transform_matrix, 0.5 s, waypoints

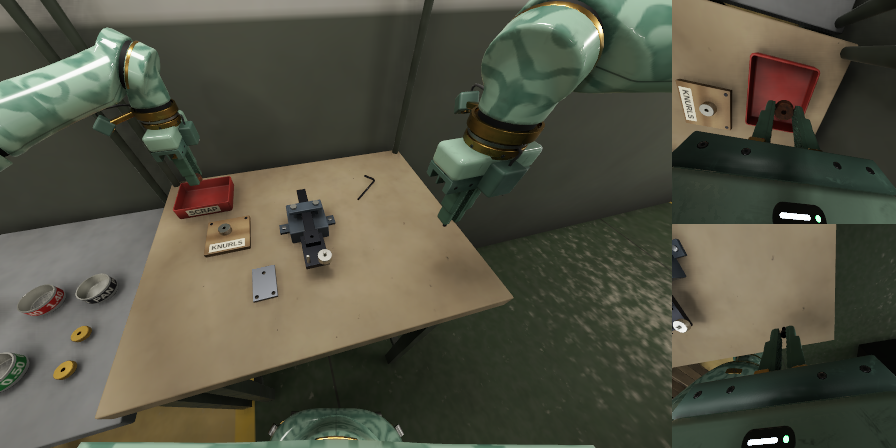R 426 -179 132, 0 0 -100, 27 -96 0, 8. L 598 325 73, -1 1 -100, 97 25 -1, 25. Base. Camera 186 0 391, 65 0 -76, 0 -100 0
right matrix: 0.962 0.273 0.000 0.426 0.273 -0.962 -0.001 -0.179 0.000 0.001 -1.000 0.132; gripper: 0.008
left matrix: -0.253 0.967 -0.010 0.598 0.968 0.253 0.006 0.325 0.009 -0.008 -1.000 0.073; gripper: 0.025
base: 0.000 0.000 0.000

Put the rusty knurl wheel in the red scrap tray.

right matrix: 0.962 0.273 0.001 0.426 0.273 -0.962 0.000 -0.179 0.000 0.000 -1.000 0.132; gripper: 0.000
left matrix: -0.246 0.969 -0.007 0.597 0.969 0.246 0.004 0.325 0.006 -0.006 -1.000 0.033; gripper: 0.016
